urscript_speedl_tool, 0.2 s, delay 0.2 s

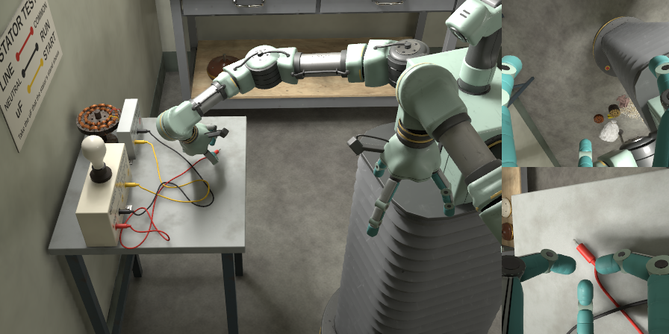R -143 1123 1262, 30 82 48, -43 57 -70, 24, tips 0 -20 133, 18 10 133, -17 10 133. L 245 734 680, 0 100 0, -29 0 96, 142, tips 0 82 147, 71 -41 147, -71 -41 147. Base. Camera 1160, -1 69 73, 100 2 0

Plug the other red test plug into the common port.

speedl(in_tool([0.001, 0.016, 0.037, 0.00, 0.00, 0.00]), a=5) # right
rq_move(223) # right
set_thumb([0.000, 0.023, -0.002]) # right
set_index([-0.022, -0.016, 0.003]) # right
set_middle([0.020, -0.012, 0.003]) # right
speedl(in_tool([0.000, 0.000, 0.000, 0.00, 0.00, 0.00]), a=5) # left
rq_move(0) # left
set_thumb([0.000, 0.000, 0.000]) # left
set_index([0.000, 0.000, 0.000]) # left
set_middle([0.000, 0.000, 0.000]) # left
set_base([0.000, 0.000, 0.00])
